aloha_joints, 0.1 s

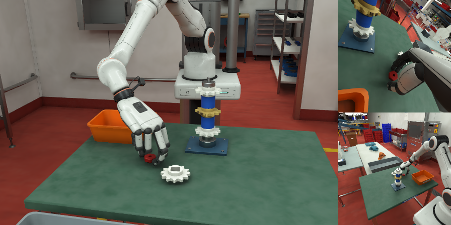R joints 25 46 86 31 62 -128, 676 -140 23, -1 0 -100, 58 82 -1, 48, tips 21 32 176, 34 101 178, 9 101 178, -14 57 94, -31 56 84. Torso joints 577. Base. Camera 1603 39 517, -93 -11 -35, -11 99 -2
[0.437, 0.796, 1.494, 0.543, 1.074, -2.227, 0.35, 0.021, 0.032, 0.176, 0.034, 0.101, 0.178, 0.009, 0.101, 0.178, -0.014, 0.057, 0.094, -0.031, 0.056, 0.084, 0.577, 0.000, 0.000, 0.000]

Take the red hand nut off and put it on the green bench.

[0.437, 0.747, 1.500, 0.510, 1.108, -2.199, 0.35, 0.021, 0.032, 0.177, 0.034, 0.101, 0.178, 0.009, 0.101, 0.178, -0.014, 0.057, 0.094, -0.030, 0.056, 0.084, 0.577, 0.000, 0.000, 0.000]
